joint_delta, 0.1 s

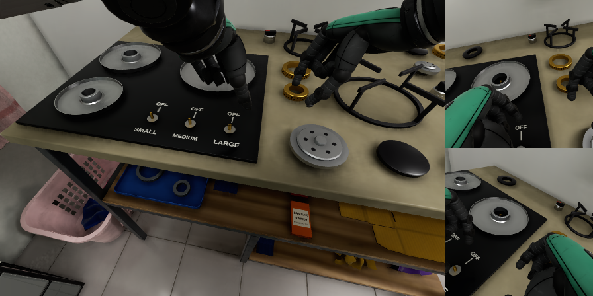R joints 119 73 -78 126 88 -64 58, 517 -146 100, -4 39 -92, 99 12 1, 25, tips 15 19 125, 15 74 126, 6 43 74, -10 40 66, -21 39 59. L joints 119 34 -78 121 65 -82 102, 510 -42 100, 4 -40 -92, -100 -10 0, 25, tips 15 -19 124, 15 -74 126, 6 -43 74, -10 -40 66, -21 -39 60. Torso joints 91. Base. Camera 240 -2 284, 63 -2 -77, -2 -100 1

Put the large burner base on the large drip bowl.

R500499500499500500499499t500500500i500500500m500500500r500500499l500500500 L500500500499500501499499t500500500i500501500m500500500r500500500l501500500 B490512441
